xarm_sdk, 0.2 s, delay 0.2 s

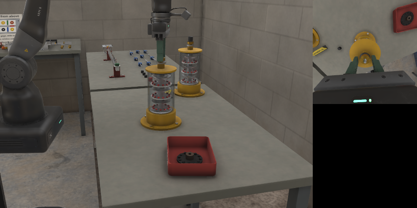R 569 8 252, 0 0 -100, -19 -98 1, 40. Base. Camera 527 -1110 475, 2 94 -34, 100 -2 0
arm.set_servo_cartesian([568.7, 7.6, 252.3, 179.7, 0.1, -11.0])
arm.set_gripper_position(309)
base.move(0.0, 0.0, 0.0)

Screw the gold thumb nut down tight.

arm.set_servo_cartesian([568.8, 7.4, 252.2, 179.7, 0.1, -11.1])
arm.set_gripper_position(139)
base.move(-0.1, -0.1, 0.0)
